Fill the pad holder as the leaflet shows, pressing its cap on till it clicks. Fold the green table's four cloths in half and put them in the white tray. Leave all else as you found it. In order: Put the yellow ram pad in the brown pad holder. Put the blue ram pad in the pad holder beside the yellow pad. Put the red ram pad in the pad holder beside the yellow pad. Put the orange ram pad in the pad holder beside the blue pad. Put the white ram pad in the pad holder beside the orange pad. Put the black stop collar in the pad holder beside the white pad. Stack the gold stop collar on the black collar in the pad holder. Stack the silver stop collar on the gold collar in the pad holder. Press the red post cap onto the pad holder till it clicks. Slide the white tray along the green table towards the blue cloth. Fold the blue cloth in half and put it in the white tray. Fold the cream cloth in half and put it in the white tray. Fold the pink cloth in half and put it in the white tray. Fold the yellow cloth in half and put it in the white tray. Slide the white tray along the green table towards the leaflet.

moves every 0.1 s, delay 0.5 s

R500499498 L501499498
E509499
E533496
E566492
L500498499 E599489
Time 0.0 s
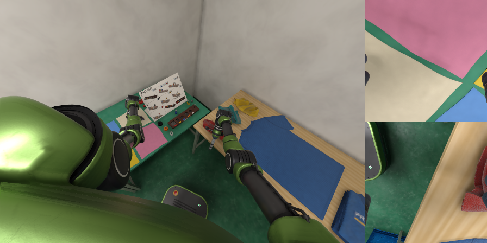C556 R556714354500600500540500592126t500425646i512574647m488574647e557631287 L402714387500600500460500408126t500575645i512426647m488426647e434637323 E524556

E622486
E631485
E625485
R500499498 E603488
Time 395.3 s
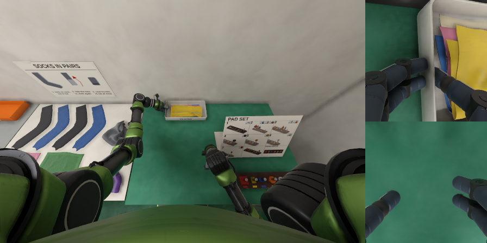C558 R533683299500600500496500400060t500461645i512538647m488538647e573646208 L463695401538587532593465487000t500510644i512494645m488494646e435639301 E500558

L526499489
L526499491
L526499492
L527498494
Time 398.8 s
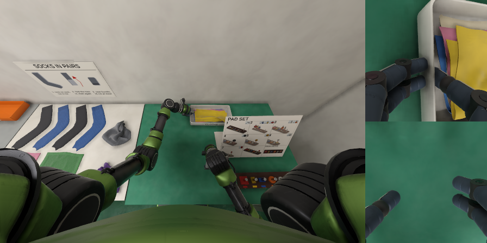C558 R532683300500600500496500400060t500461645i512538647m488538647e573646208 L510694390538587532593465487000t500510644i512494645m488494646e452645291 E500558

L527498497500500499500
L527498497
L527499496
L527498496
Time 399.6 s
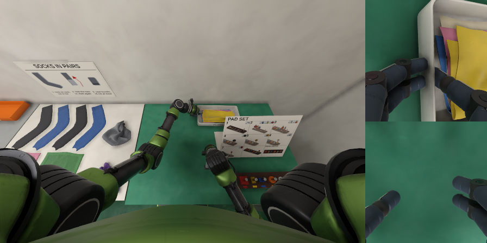C558 R532683300500600500496500400060t500461645i512538647m488538647e573646209 L525694389538587531593465487000t500510644i512494645m488494646e458643293 E500558

L527498496
L527498496
L527498497
L526499496
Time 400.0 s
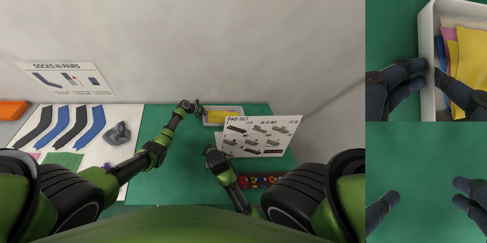C558 R532683300500600500496500400060t500461645i512538647m488538647e573646208 L536694388538587531593465487000t500510644i512494645m488494646e463641295 E500558

L526498497
L527498496
L527497497
L527498496
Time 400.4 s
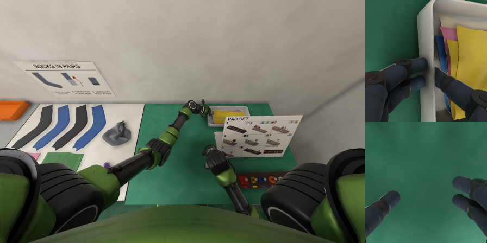C558 R532683300500600500496500400060t500461645i512538647m488538647e573646208 L545694387538587531593465487000t500510644i512494645m488494646e468638297 E500558

L526498496
L526498496
L526498496
L524498497
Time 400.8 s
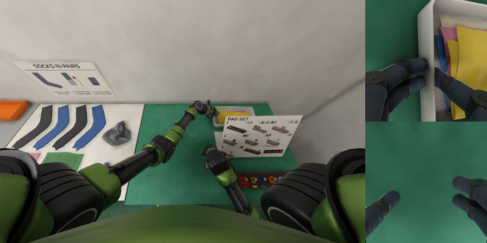C558 R532683300500600500496500400060t500461645i512538647m488538647e573646208 L556694386538587531593465487000t500510644i512494645m488494646e473634299 E500558

L522498497
L516498498
L511498497
L505498498
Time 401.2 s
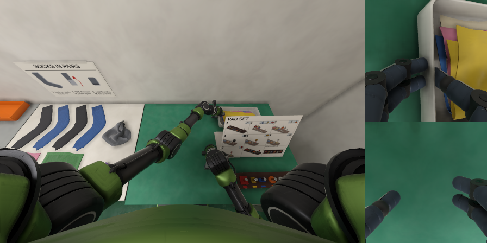C558 R532683300500600500496500400060t500461645i512538647m488538647e573646208 L565694385538587531593465487000t500510644i512494645m488494646e480628302 E500558

hold
hold
hold
hold
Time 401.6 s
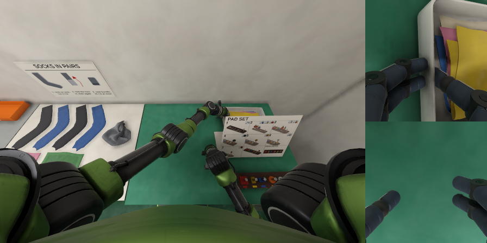C558 R532683300500600500496500400060t500461645i512538647m488538647e573646208 L574694385538587531593465487000t500510644i512494645m488494646e487619306 E500558

hold
hold
L498498498
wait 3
L498498499500500500500t500485493i500511495m500512494
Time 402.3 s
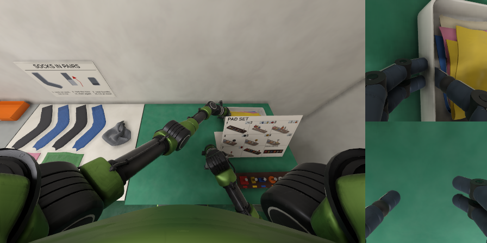C558 R532683300500600500496500400060t500461645i512538647m488538647e573646208 L576694384538587531593465487000t500510644i512494645m488494646e489617307 E500558

Lt500495498i500504499m500504499
L499498499t500501500i500499500m500499500
Lt500502500i500498500m500498500
Lt500503500i500497500m500497500
Lt500504500i500496500m500496500
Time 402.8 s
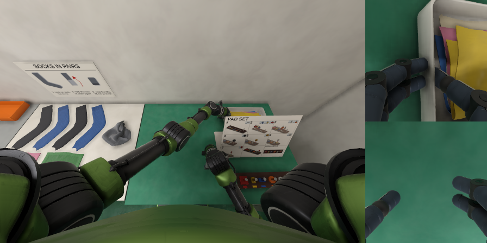C558 R532683300500600500496500400060t500461645i512538647m488538647e573646208 L576694384538587531593465487000t500510644i512494645m488494646e488618307 E500558

Lt500510500i500488500m500488500
Lt500508500
hold
Li500496501
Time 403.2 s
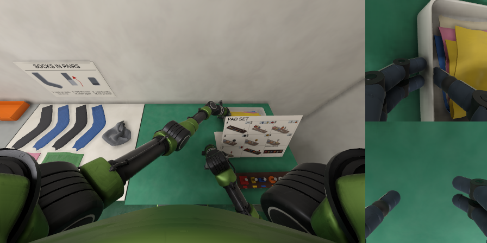C558 R532683300500600500496500400060t500461645i512538647m488538647e573646209 L576694384538587531593465487004t500512645i512492646m488491646e489617307 E500558

Lt500501501
hold
hold
hold
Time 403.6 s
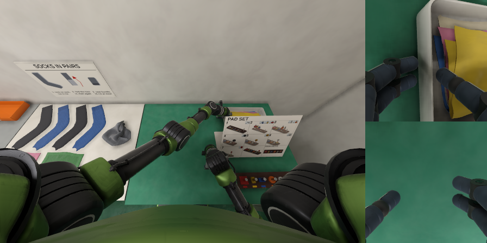C558 R532683300500600500496500400060t500461645i512538647m488538647e573646209 L576694384538587531593465487023t500521645i512481646m488481646e489617307 E500558

L499494499
L499488499
L498478499
L498470499
L495463498
L492461498
L480467497
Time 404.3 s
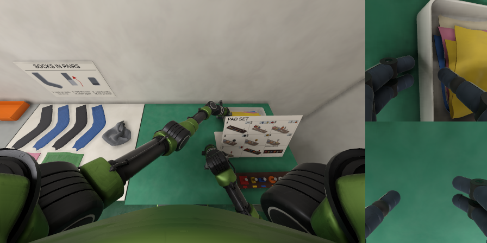C558 R532683300500600500496500400060t500461645i512538647m488538647e573646209 L576694384538587531593465487027t500522646i512479647m488479646e488618307 E500558

L469476495
L460485494
L458489493
L457492493
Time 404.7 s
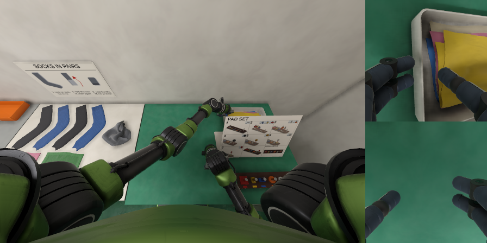C558 R532683300500600500496500400060t500461645i512538647m488538647e573646209 L575684384538587531593465487027t500522646i512479647m488479646e485624303 E500558

L457493493
L456493493
L456492494t500504500i500496500m500496501
L456492493t500505500i500495500m500495501
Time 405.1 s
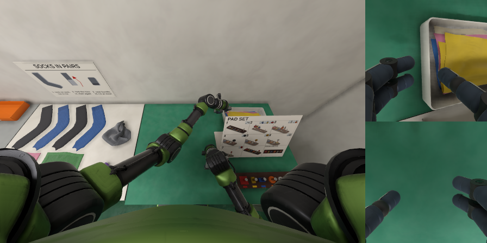C558 R532683300500600500496500400060t500461645i512538647m488538647e573646209 L568675383538587531593465487027t500522646i512479647m488479646e478633298 E500558

L457492493t500503500i500497500m500496501
L457493491t500507500i500493500m500492500
L458494488t500503500i500497500m500497500
L461495482t500510500i500490500m500490500
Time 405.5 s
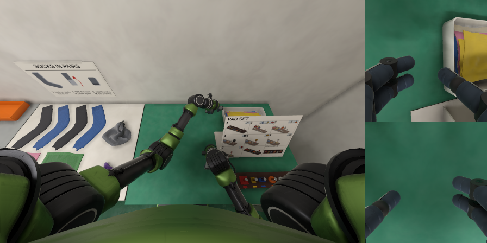C558 R532683300500600500496500400060t500461645i512538647m488538647e573646209 L551672381538587531593464487027t500522646i512479647m488479646e468640293 E500558

L463496476t500503500i500497500m500497500
L465496473t500510500i500490500m500490500
L466497471t500503500i500497500m500497500
L466497471t500510500i500490500m500490500
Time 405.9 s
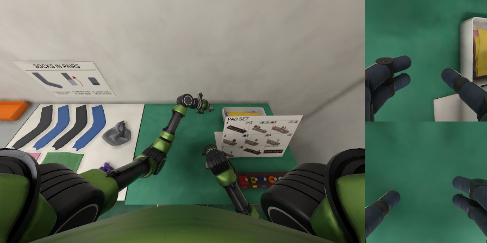C558 R532683300500600500496500400060t500461645i512538647m488538647e573646209 L535669379538587532592464487037t500528646i512474647m488473647e461645288 E500558

L466497472t500503500i500497500m500497500
L466497472t500510499i500489499m500490499
L466497472t500504499i500496499m500496499
L466497471t500511500i500489500m500489500
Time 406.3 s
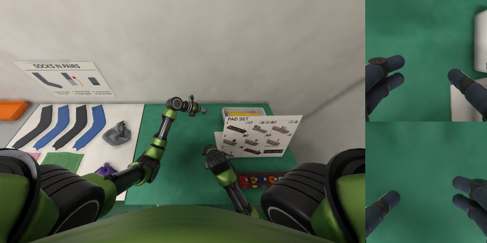C558 R532683300500600500496500400060t500461645i512538647m488538647e573646209 L522668371538587532592464487052t500535646i512466647m488466647e454650279 E500558

L466497471t500503500i500496500m500496500
L466497471t500510500i500489500m500489500
L467497471t500504500i500495500m500495500
L469497474t500511500i500489500m500489500
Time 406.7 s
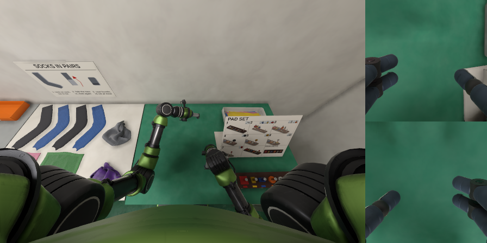C558 R532683300500600500496500400060t500461645i512538647m488538647e573646209 L509667361538587532592464487068t500543646i512459647m488459647e448654269 E500558

L473498477t500504500i500496500m500496500
L479498482t500511500i500489500m500489500
L485499487t500513500i500487500m500486500
L492499493t500513500i500487500m500486499
